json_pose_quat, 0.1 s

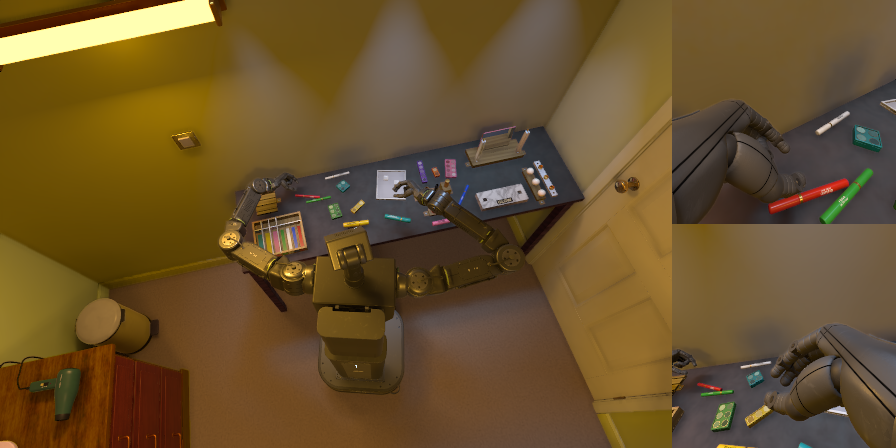R 450 -139 267, 0 82 -58, 100 0 0, 14, tips 13 26 104, 20 52 105, 5 52 106, -9 33 56, -18 33 50. L 588 308 92, -5 -72 -69, -100 7 0, 14, tips 13 -21 104, 12 -59 105, 6 -37 62, -8 -34 55, -18 -33 50. Base. Camera -361 -71 1586, 45 11 -89, 7 -99 -8
{"right": {"position": [0.450, -0.139, 0.267], "rotation": [0.324, -0.629, -0.627, -0.326], "gripper": 0.014, "thumb": [0.013, 0.026, 0.104], "index": [0.020, 0.052, 0.105], "middle": [0.005, 0.052, 0.106], "ring": [-0.009, 0.033, 0.056], "little": [-0.018, 0.033, 0.050]}, "left": {"position": [0.588, 0.308, 0.092], "rotation": [0.285, 0.627, -0.674, 0.268], "gripper": 0.014, "thumb": [0.013, -0.021, 0.104], "index": [0.012, -0.059, 0.105], "middle": [0.006, -0.037, 0.062], "ring": [-0.008, -0.034, 0.055], "little": [-0.018, -0.033, 0.050]}, "base": [0.000, 0.000, 0.000]}

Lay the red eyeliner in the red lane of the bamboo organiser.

{"left": {"position": [0.584, 0.312, 0.046], "rotation": [0.283, 0.631, -0.671, 0.269], "index": [0.013, -0.058, 0.105], "middle": [0.005, -0.037, 0.062], "ring": [-0.008, -0.033, 0.055]}, "base": [0.000, 0.000, -0.001]}
